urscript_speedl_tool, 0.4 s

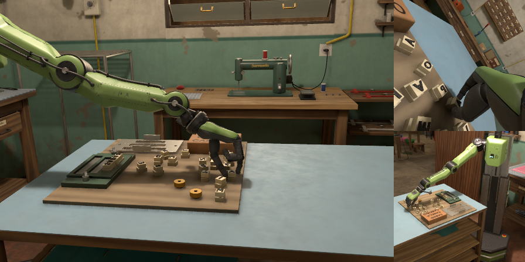R 77 371 919, 17 93 -33, 99 -15 7, 8, tips 15 31 125, 15 64 125, 6 43 74, -10 41 66. Base. Camera 407, -1 27 96, 100 3 0

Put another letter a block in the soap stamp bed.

speedl(in_tool([0.000, 0.000, 0.000, 0.00, 0.00, 0.00]), a=5)
rq_move(255)
set_thumb([0.000, 0.006, -0.002])
set_index([0.001, -0.006, -0.002])
set_middle([0.000, 0.000, -0.004])
set_ring([0.000, 0.000, -0.008])
set_base([0.000, 0.000, 0.000])
